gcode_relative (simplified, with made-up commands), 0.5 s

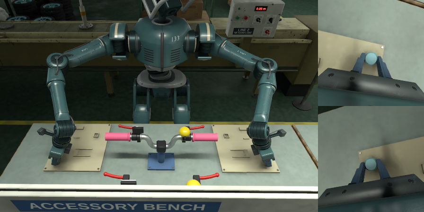R 524 -466 841, 0 -43 -90, -100 0 0, 34. L 528 457 840, 0 43 -90, 100 -1 0, 34. Base. Camera 1116 -10 1654, -76 0 -65, 0 100 0

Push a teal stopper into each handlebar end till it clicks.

T1 G91 G1 X-1.0 Y9.0 Z41.4 A9.1 B0.0 C-0.4 S0.0
T2 G91 G1 X-1.0 Y-8.2 Z41.9 A-9.3 B0.0 C-0.1 S0.0
